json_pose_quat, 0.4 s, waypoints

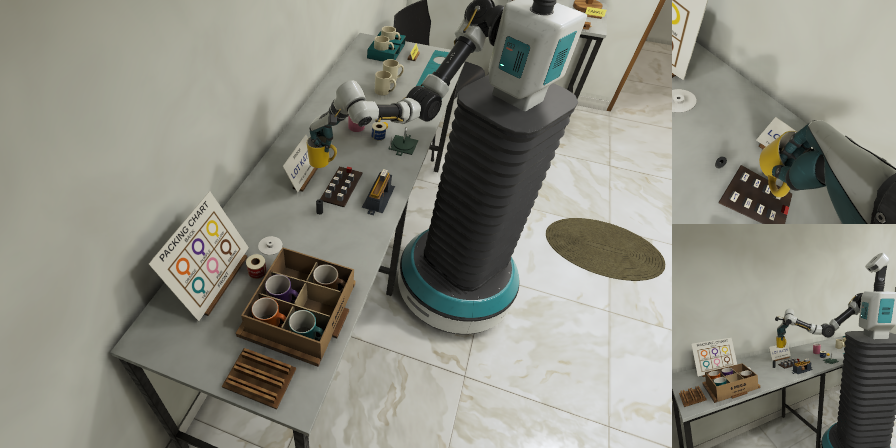R 598 -284 226, -4 12 -99, 47 -88 -12, 0, tips 17 38 125, 19 53 121, 4 49 118, -10 40 66, -21 39 60. Base. Camera 1388 729 1227, -44 -53 -73, -77 63 1
{"arm": {"position": [0.598, -0.284, 0.226], "rotation": [0.063, -0.968, -0.242, 0.007], "gripper": 0.000, "thumb": [0.017, 0.038, 0.125], "index": [0.019, 0.053, 0.121], "middle": [0.004, 0.049, 0.118], "ring": [-0.010, 0.040, 0.066], "little": [-0.021, 0.039, 0.060]}, "base": [0.000, 0.000, 0.000]}

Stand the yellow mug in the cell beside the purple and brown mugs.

{"arm": {"position": [0.596, -0.285, 0.227], "rotation": [0.062, -0.968, -0.242, 0.007], "thumb": [0.018, 0.072, 0.109], "index": [0.020, 0.038, 0.114], "middle": [0.005, 0.038, 0.110]}, "base": [0.012, 0.013, -0.006]}
